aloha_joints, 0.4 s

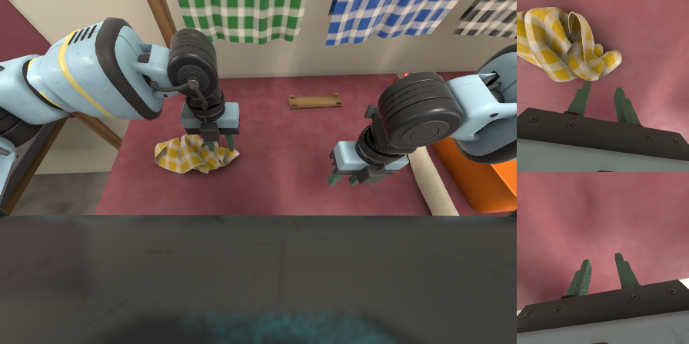R joints 131 52 -107 137 91 -80 83, 350 -198 905, -1 0 -100, 1 -100 0, 40. L joints 113 31 -86 112 -93 93 -99, 444 97 908, 0 -1 -100, 0 -100 1, 40. Torso joints 392. Base. Head 0 63. Camera 182 1 1275, 45 0 -89, 0 -100 0
[1.977, 0.536, -1.499, 1.954, -1.622, 1.618, -1.726, 0.36, 2.291, 0.910, -1.865, 2.397, 1.596, -1.391, 1.451, 0.36, 0.392, 0.000, 0.000, 0.000, 0.002, 1.101]

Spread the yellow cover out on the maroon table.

[1.975, 0.562, -1.497, 1.972, -1.621, 1.618, -1.735, 0.36, 2.285, 0.881, -1.858, 2.378, 1.599, -1.390, 1.408, 0.36, 0.392, 0.000, -0.001, 0.000, 0.001, 1.100]
